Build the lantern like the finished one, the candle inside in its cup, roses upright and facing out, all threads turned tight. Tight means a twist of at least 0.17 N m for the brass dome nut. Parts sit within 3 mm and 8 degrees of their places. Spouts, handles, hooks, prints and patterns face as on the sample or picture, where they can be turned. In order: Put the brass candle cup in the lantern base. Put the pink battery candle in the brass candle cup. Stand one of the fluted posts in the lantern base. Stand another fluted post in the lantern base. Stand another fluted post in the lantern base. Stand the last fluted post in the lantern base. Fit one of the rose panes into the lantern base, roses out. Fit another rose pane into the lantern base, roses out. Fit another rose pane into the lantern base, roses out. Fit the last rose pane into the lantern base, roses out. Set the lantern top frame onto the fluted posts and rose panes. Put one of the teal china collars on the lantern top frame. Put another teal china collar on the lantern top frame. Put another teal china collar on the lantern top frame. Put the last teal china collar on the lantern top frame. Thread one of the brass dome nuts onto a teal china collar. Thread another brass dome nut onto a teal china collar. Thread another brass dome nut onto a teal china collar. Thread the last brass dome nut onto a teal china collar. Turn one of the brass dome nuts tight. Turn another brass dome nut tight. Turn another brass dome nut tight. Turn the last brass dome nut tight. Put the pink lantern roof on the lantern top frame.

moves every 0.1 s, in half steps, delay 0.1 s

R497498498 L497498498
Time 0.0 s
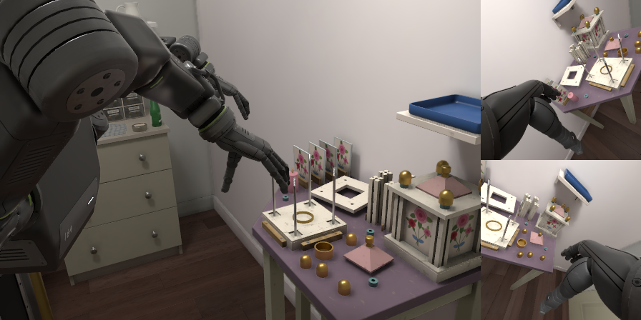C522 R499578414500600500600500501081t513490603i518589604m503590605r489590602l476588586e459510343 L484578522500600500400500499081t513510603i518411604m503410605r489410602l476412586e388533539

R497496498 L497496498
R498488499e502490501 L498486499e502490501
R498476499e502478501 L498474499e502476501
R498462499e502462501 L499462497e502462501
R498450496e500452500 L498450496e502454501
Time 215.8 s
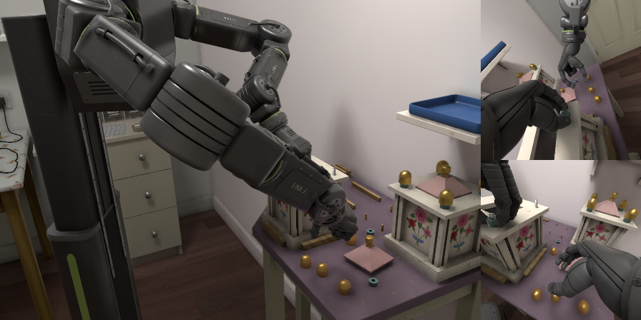C522 R533615433474587542590506543033t512517605i520562605m505562605r492534556l483533550e483531362 L521597459502600500420501560011t512473605i519449605m505448605r491464547l482465543e516533545

hold
Lt501494498i500502499m500504498
Lt500498500i500501500m500501500
Lt500501500i500499500m500499500
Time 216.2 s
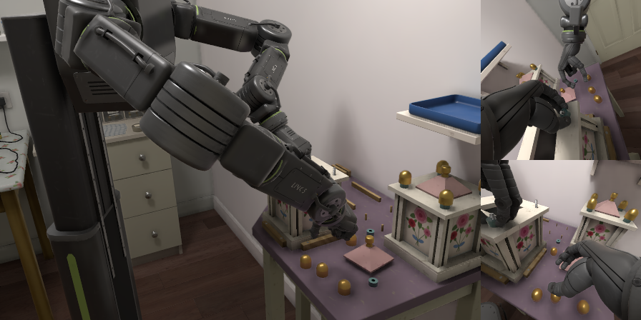C522 R533615433474587542590506543033t512517605i520562605m505562605r492534556l483533550e483531362 L521597459502600500420502560012t513473604i520449605m506448605r491464547l482465543e516533545

Lt500501500i500499500m500498500
Lt500502500i500498500m500498500
Lt500502500i500497500m500497500
Lt500505500i500495500m500495500r500500501l500500501
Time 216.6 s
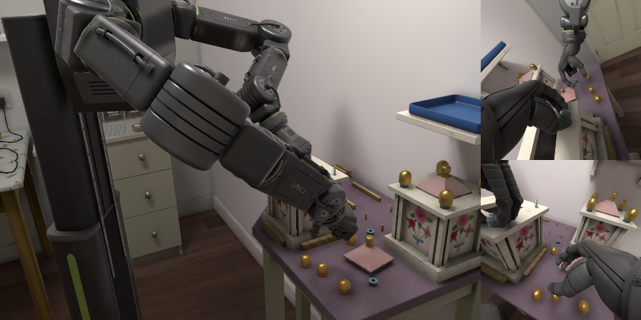C522 R533615433474587542590506543033t512517605i520562605m505562605r492534556l483533550e483531362 L521597459502600500420502560016t513475604i520447605m506446606r491464547l482465543e516533545

Lr500502503l500501503
Li500497500r500503504l500502505
Lr500501505
L498496503l500500503
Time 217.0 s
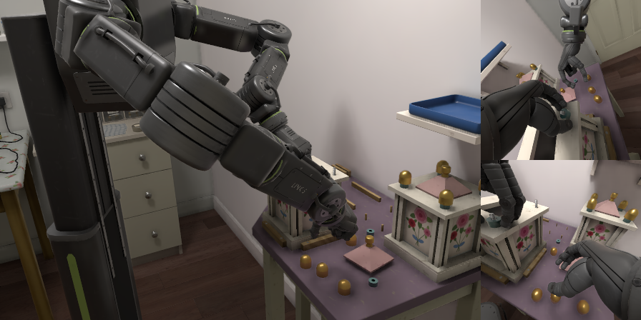C522 R533615433474587542590506543033t512517605i520562605m505562605r492534556l483533550e483531362 L521597459502600500420502560025t512479604i520442605m506442606r491466551l482467546e516533545

L497486508r500499503l501500502
L498472521r500500502
L498460554500504500500l501500501
L498454590500506500500t500502500i500498500m500499500l500500501
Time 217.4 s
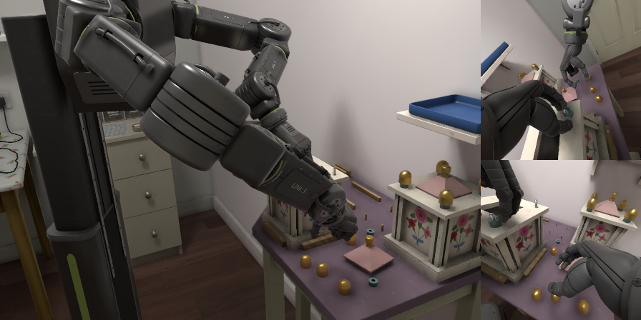C522 R533615433474587542590506543033t512517605i520562605m505562605r492534556l483533550e483531362 L521595461502600500420502560025t512479604i520442605m506441606r491466554l482467549e516532546

L499458619499508502500r500500501e457446625
L498464635499510502500t500501500i500499500e437442636
L496478641501510503500e420446637
L495494643501510503500e402458632
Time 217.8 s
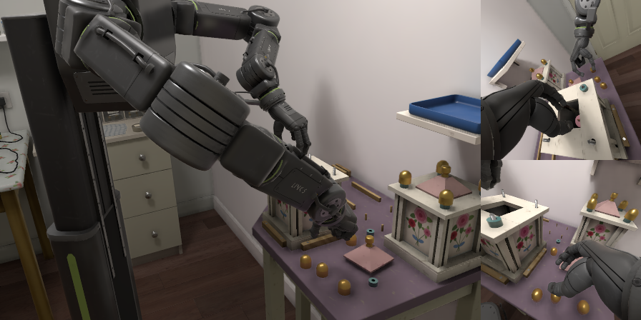C522 R533615433474587542590506543033t512517605i520562605m505562605r492534556l483533550e483531362 L522588480502600500423502564028t512481604i520440605m506441606r492466555l482467550e510524565

L496520638501508503500e394474617
L497546629501508503500
L499576612501508503500
L498600590
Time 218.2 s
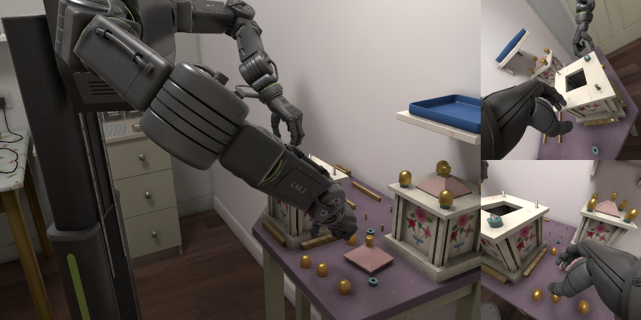C522 R533615433474587542590506543033t512517605i520562605m505562605r492534556l483533550e483531362 L521592502501600500427501568028t512481604i520440605m506441606r492466555l482467550e493519585

L498622565500504500500
L498632544
L496634524e507566478
L495626511e513570470
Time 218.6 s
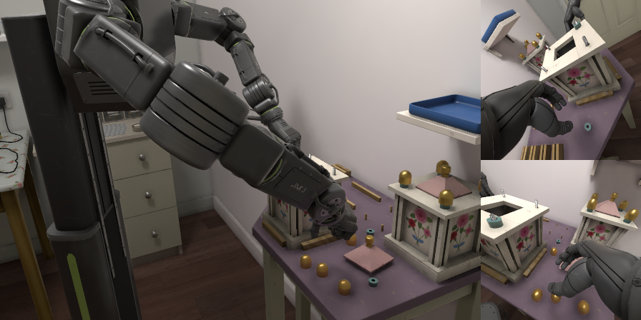C522 R533615433474587542590506543033t512517605i520562605m505562605r492534556l483533550e483531362 L522612513500600500428500570028t512481604i520441605m506440606r492466555l482467550e485526590

L496600502e511560472
L496570499e505548477
L498538499e502528487
hold
